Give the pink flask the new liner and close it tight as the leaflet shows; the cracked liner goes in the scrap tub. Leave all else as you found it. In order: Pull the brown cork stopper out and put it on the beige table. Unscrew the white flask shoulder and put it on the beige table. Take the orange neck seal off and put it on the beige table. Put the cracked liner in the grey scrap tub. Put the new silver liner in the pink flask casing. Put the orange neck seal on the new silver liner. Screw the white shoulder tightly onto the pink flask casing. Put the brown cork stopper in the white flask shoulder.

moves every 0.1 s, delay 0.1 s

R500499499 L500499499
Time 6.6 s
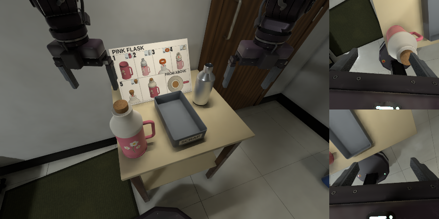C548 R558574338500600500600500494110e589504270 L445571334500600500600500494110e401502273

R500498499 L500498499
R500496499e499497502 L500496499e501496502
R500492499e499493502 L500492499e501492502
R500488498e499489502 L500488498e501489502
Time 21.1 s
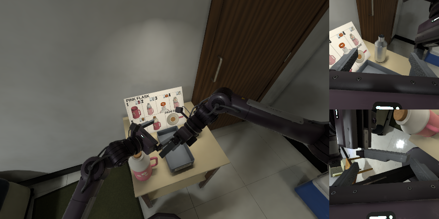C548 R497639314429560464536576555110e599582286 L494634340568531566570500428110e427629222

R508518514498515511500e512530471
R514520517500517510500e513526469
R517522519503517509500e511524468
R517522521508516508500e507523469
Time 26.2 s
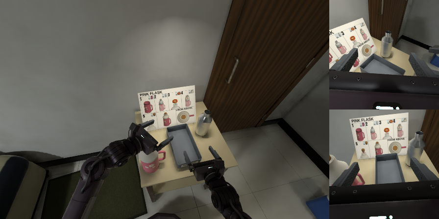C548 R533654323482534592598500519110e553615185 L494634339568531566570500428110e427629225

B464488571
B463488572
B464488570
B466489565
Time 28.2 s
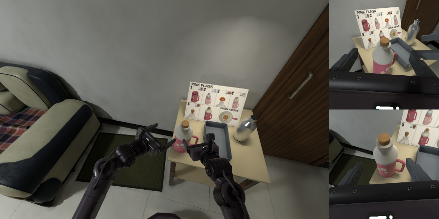C548 R531654343485562577598500519077e550630212 L499651345568531566569500428110e430631226

R492498541477500495500 L513543509
R493498538478500496500 L513543508
R496497529483500497500 L513542508
R497497519489500497500 L513542509
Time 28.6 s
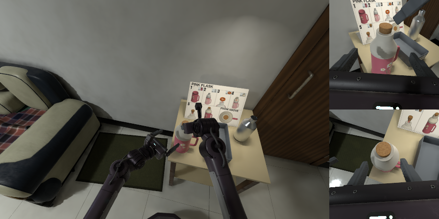C548 R528654359489582556598500518068e548633238 L504668348568531566569500428110e433632230

R499498508494500498500 L512540508
L511536507
R500499498 L508527505
L506518503500501500500
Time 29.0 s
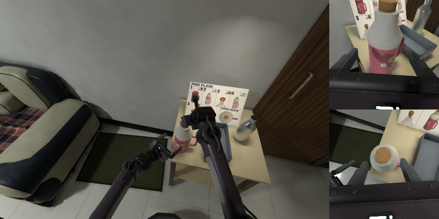C548 R528654362491587549598500519068e547631249 L510687352568531566570500428110e439633242

L502509501
L500502500
hold
L500499499
L501500500
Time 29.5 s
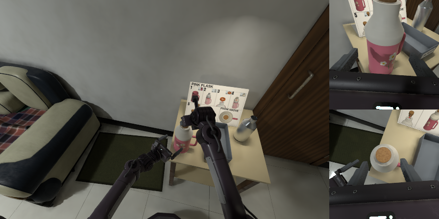C548 R528654362491587549598500519068e548631249 L510689353569531566569500428110e439633244

L505503504
L509506510
L514507515
R500501500 L518508517
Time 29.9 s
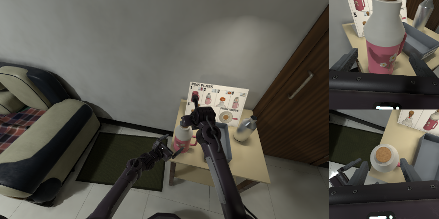C548 R528654362491587549598500519068e548631249 L513691356569531566569500428110e441633248

R499507503 L519508518
R498514507 L519508517
R497521510 L516507514
R496524512 L514505512
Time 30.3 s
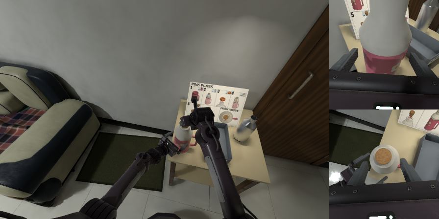C548 R527658365491587549598500519068e547631251 L522695364569530566569500427110e449629264

R496520510 L512504510
R497514507500500500464 L509503508500500500484
R499508503 L505501504
L502500502
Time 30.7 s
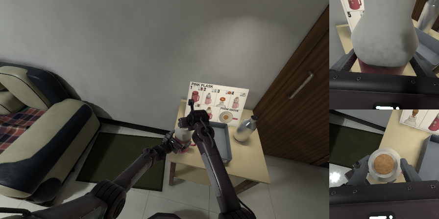C548 R526666369491587549598500519068e546630253 L526697368569530566569500427110e453625271

R500499499
L500498498
hold
hold
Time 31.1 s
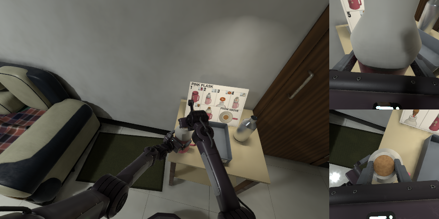C548 R526667369491587549598500519042e546630253 L527698369569530566569500428105e454623274

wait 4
L500497498
hold
hold
R499490498
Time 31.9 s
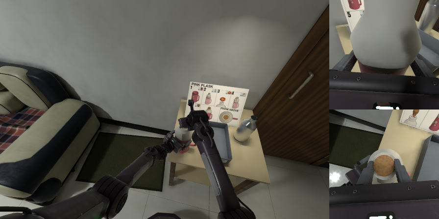C549 R526667369491587549598500519042e545630253 L527698369569531566569500428105e454624273

R500481498
R502476498501501500500 L500497498500500500500
R506476497502501501500
R515482493504503501500
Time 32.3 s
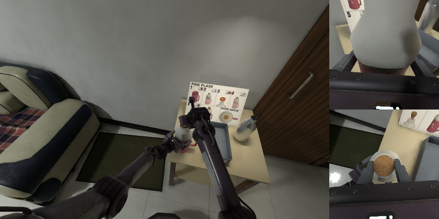C549 R527659369491586550598500518042e546630253 L527698369569531566569500428105e454624272

R526488488507506501500
R537490484510509501500
R546488482511511501500
R549487481512512501500
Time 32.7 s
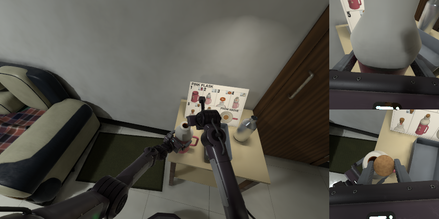C549 R537654364495581559600500509042e549632244 L527698369569531566569500428105e454624272

R549488481513512500500
R549490480512512499500
R550492480511512499500
R550496480509512498500
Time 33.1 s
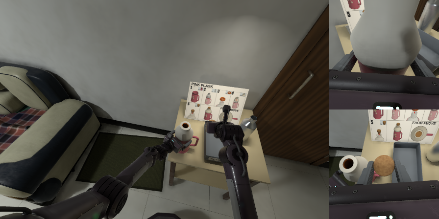C548 R562649355508567574599500489042e549632225 L527698369569531566569500428105e454624273

R550501480507512498500e496497480
R550508480505512499500
R548515480503511499500
R546521481501511500500
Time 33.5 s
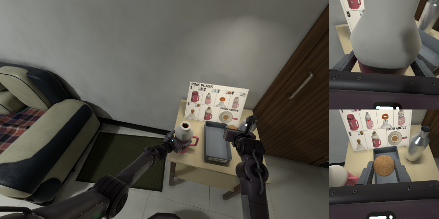C548 R582650348521560577596500473042e547631218 L527698369569531566569500428105e454624273

R544526482498511501500
R540531483496510501500
R538535484494510502500
R535538485493509503500
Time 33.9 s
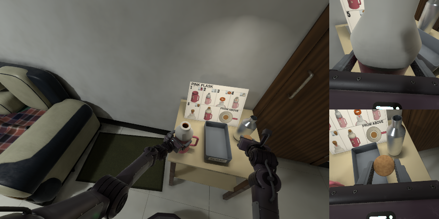C548 R604664339534563570590500457042e550631218 L527698369569531566569500428105e454624273

R534539486493508504500
R534539486493509504500
R533540485492509505500
R532540485492509505500
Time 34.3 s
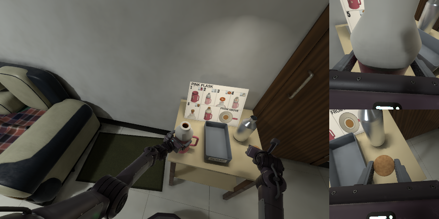C548 R620683333538572558583500445042e554632224 L527698369569531566569500428105e454624273

R532539486493508505500
R532538486493508505500
R533538485494509505500
R531536486494508505500
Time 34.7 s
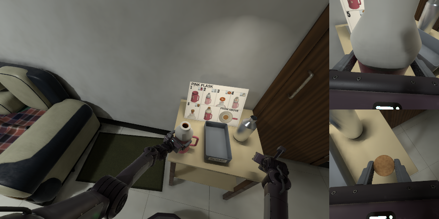C548 R635701327538581544575500434042e562632234 L527698369569531566569500428105e454624273

R527534487494507505500
R519533490496505503500
R510531494498503502500
R503524497
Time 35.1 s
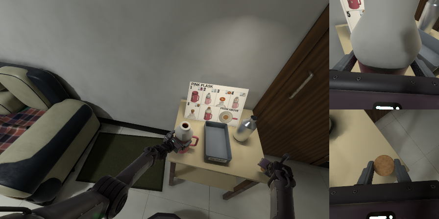C548 R645717322536586535569500428042e571629244 L527698369569531566569500428105e453624273

R499517499500501500520
R498509498
R498502499
R499500499
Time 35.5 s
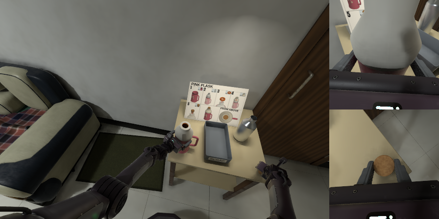C548 R646724322537587534568500427044e573628247 L527698369569531566569500428105e453624273

hold
hold
hold
hold
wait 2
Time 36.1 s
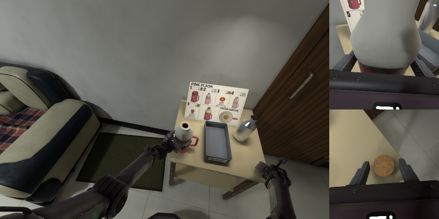C548 R646725322536587534568500427062e573628247 L527698369569531566569500428105e453624273

hold
R498498499
R497497499
hold
R499498499
hold
R499497499
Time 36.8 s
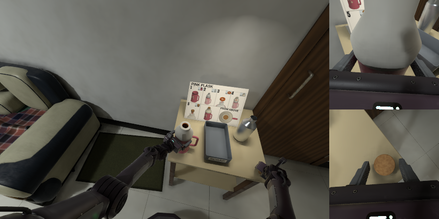C548 R645724322536587534568500427062e573628247 L527698369569531566569500428105e453624273

R495490496
R490481493
R483475495501501502500 L498497498
R476472500502504505500
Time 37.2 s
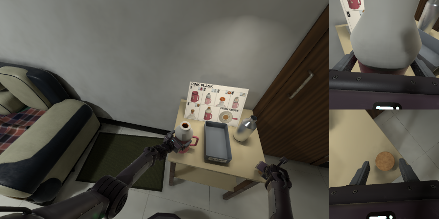C548 R641718321535587534568501426062e567631240 L527698369569531566569500428105e453624273

R468471507503507508500
R462471513503508510500
R459470516502509511500
R458469517502510511500
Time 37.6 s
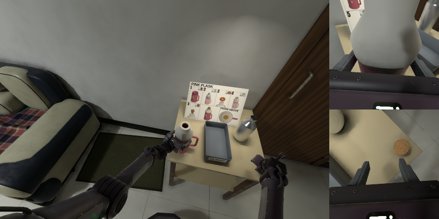C548 R626705326527590534557513419062e555633239 L527698369569531566569500428105e453624273

R458469517501510511500
R458470516500510510526
R457470516500511510500
R457471516500511510500
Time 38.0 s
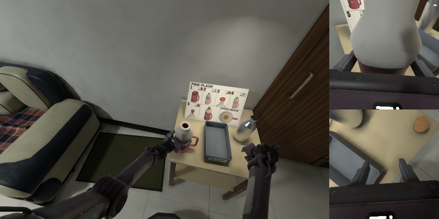C548 R607692334518593532540522411062e547632241 L527698369569531566569500428105e454624273

R457472517499511510500
R456473517498512509500
R455475517497512509500
R454477516496512509500
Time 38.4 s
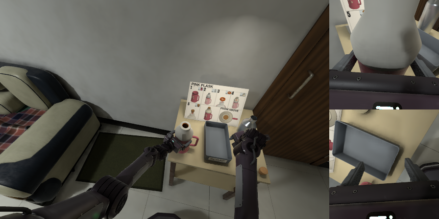C548 R591681341511596528523525406088e547632243 L527698369569531566569500428105e454624273

R454479517496513508500
R454482517495514507500
R453484518495514506500
R452485518495514506500
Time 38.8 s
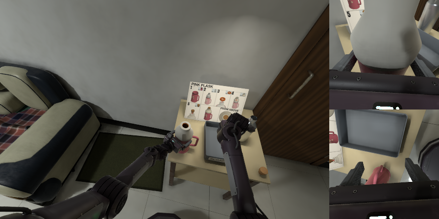C548 R568672350504598519497519402088e554630254 L527698369569531566569500428105e454624273

R451487518495514505500
R451488518494515504500
R451489518494515504500
R452489518495515503500
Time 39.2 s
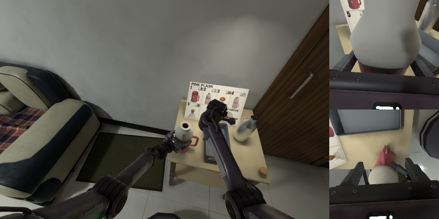C549 R547668359500600509473509404088e551624269 L527698369569531566569500428105e454624272

R453489517495514502500
R457490515495513501500
R466492511496510500500
R477494507497507500500
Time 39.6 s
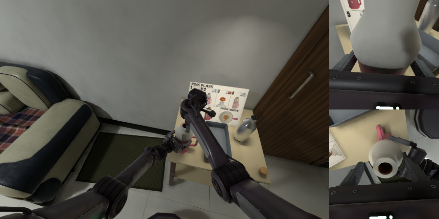C549 R530664366500600502456502410088e544616279 L527698369569531566569500428105e454624272

R489496503499504500500
R497498499
hold
hold
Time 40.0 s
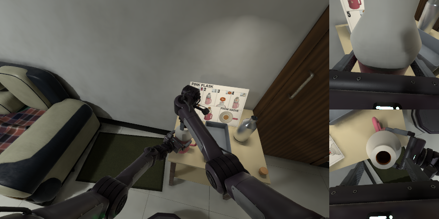C549 R526664368500600500451500413088e539612284 L527698369569531566569500428105e454624272

hold
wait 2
R501499498
hold
hold
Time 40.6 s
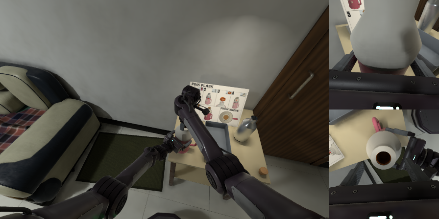C549 R526664368500600500451500413088e540612284 L527698369569531566569500428105e454624272

hold
Re500500501
Re502503498
Re503503496
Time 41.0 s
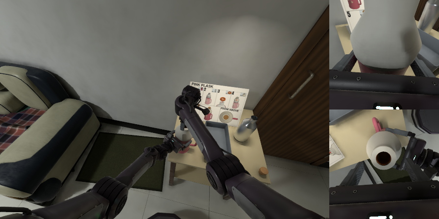C549 R526663368500600500452500413088e541613283 L527698369569531566569500428105e454624272

Re502503496
Re501503497
Re501503498
hold
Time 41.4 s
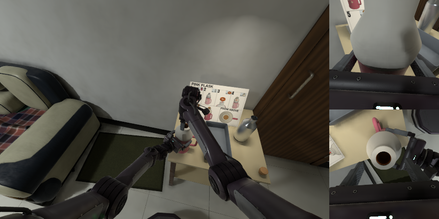C549 R526663368500600500452500413088e542615280 L527698369569531566569500428105e454624272

R501501499500507500500e499500500
R501506499500517500500
R501510498500524500500
R500512497500529500500
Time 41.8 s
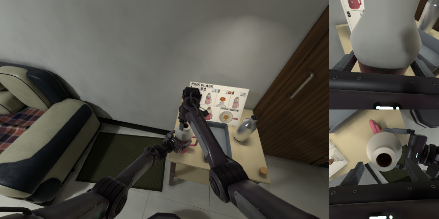C549 R526666368500600500433500426088e542616280 L527698369569531566569500428105e454624272

R500513498501531500500
R500514498501532500500
R500513498500529500500
R500512498500523500464
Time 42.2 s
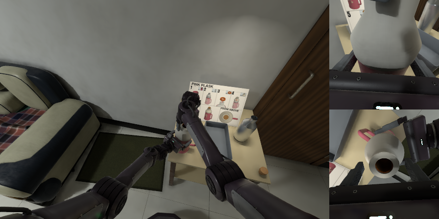C549 R527673367500600500406500465088e538614281 L527698369569531566569500428105e454624272

R500509498501515500500
R501504498
R500501498500501500500
R500499498
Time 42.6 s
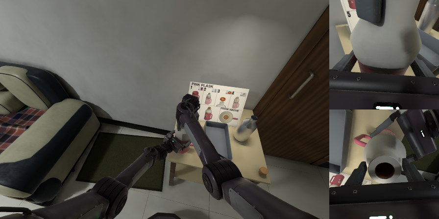C549 R527676367500600500403500478068e537614281 L527698369569531566569500428105e454624272

hold
hold
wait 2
R500498498500491500500
R500498498500481499500
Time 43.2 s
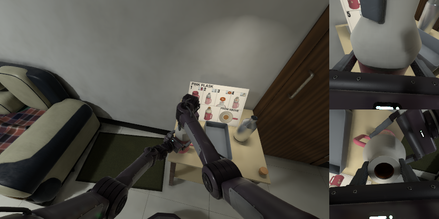C549 R526676367500600500403500476062e537614281 L527698369569531566569500428105e454624271

R500498498500471499500
R501498498500463500500
R501498498500456500500
R500498498500451499500
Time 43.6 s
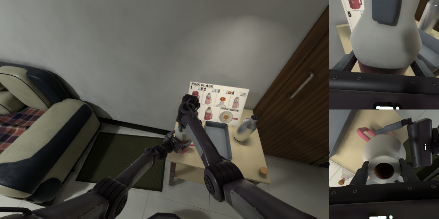C549 R527676368499600500425500434062e539616279 L527698369569531566569500428105e454624272

R500498498500449499500
R500498498500449499500
R500498498500450499500
R500498498500450499500
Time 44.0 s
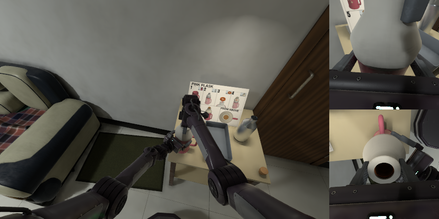C549 R526676368500600500494500400062e542617278 L527698369569530566569500428105e454624272

R500498498500449499500
R500498498500449499500
R500498498500450499500
R500498498500450499500e507492510
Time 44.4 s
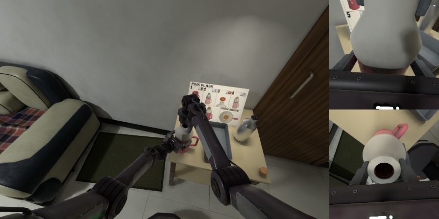C549 R526676368500600500566500425062e544617278 L527698369569530566569500427105e454624272

R500498498500449499500
R500498498500449499500
R500499497500450499500
R500498497501450499500
